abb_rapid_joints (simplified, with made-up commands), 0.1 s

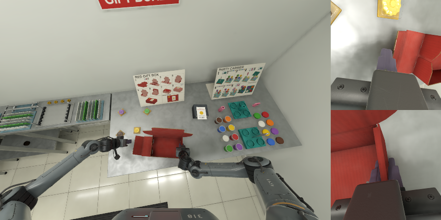R joints 29 32 -110 93 34 -62 80, 318 -127 891, 56 -4 -83, -7 -100 0, 13. L joints 3 57 -45 97 -35 -15 90, 345 274 935, 23 -40 -89, -7 -92 39, 0. Torso joints 697. Base. Head 0 66. Camera 220 0 1807, 41 0 -91, 0 -100 0
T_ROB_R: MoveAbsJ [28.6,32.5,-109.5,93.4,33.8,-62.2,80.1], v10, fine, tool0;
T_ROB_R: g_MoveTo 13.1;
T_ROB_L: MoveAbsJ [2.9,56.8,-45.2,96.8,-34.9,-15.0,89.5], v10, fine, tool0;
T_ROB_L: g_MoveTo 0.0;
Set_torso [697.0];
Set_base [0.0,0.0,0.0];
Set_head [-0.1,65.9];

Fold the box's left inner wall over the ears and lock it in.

T_ROB_R: MoveAbsJ [28.9,31.7,-111.2,92.3,36.0,-62.0,79.6], v80, fine, tool0;
T_ROB_R: g_MoveTo 4.2;
T_ROB_L: MoveAbsJ [2.9,56.0,-45.6,96.2,-34.6,-15.3,88.9], v40, fine, tool0;
T_ROB_L: g_MoveTo 0.3;
Set_base [0.0,0.1,0.0];
